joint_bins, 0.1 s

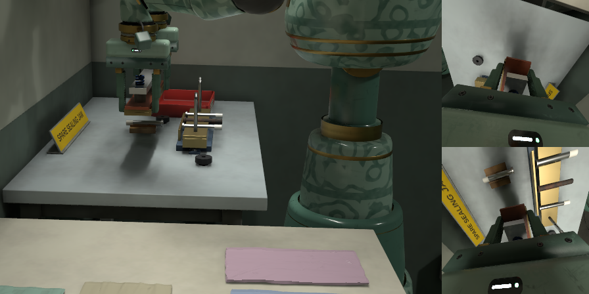R joints 76 14 -116 79 98 -69 0, 426 -71 927, -1 -1 -100, -100 -1 1, 50. L joints 38 26 -59 87 78 -106 -8, 424 151 928, 0 -2 -100, 100 1 0, 50. Torso joints 507. Base. Camera 249 1390 1202, 2 -96 -27, -100 -2 3

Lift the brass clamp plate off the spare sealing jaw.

121 125 128 118 125 132 123 92 125 125 127 119 120 138 120 92 128 128 128 128
